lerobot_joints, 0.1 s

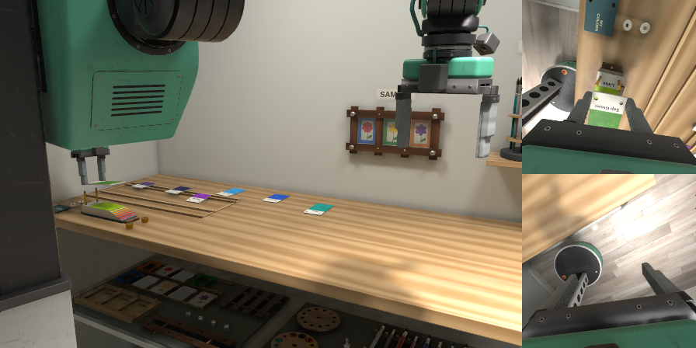R joints -1 125 -20 132 -73 53 -150, 362 -449 321, 0 0 -100, 0 -100 0, 110. L joints 60 108 -104 111 92 -49 -72, 242 610 108, -4 -12 -99, 94 33 -8, 58. Torso joints 822. Base. Camera -257 -757 424, 64 73 -22, 75 -66 -1
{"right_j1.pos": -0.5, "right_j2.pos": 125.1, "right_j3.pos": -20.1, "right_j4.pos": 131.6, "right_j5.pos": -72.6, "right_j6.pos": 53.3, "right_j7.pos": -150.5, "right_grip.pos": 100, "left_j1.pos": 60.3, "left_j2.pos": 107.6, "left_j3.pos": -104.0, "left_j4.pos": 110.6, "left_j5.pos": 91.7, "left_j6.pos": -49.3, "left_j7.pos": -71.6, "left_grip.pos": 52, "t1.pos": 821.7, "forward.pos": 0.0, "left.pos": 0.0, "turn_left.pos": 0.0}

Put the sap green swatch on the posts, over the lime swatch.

{"right_j1.pos": -0.6, "right_j2.pos": 125.1, "right_j3.pos": -20.0, "right_j4.pos": 131.6, "right_j5.pos": -72.6, "right_j6.pos": 53.3, "right_j7.pos": -150.5, "right_grip.pos": 100, "left_j1.pos": 59.8, "left_j2.pos": 107.8, "left_j3.pos": -104.9, "left_j4.pos": 111.1, "left_j5.pos": 91.2, "left_j6.pos": -48.0, "left_j7.pos": -73.2, "left_grip.pos": 43, "t1.pos": 821.8, "forward.pos": 0.0, "left.pos": -0.1, "turn_left.pos": 0.0}
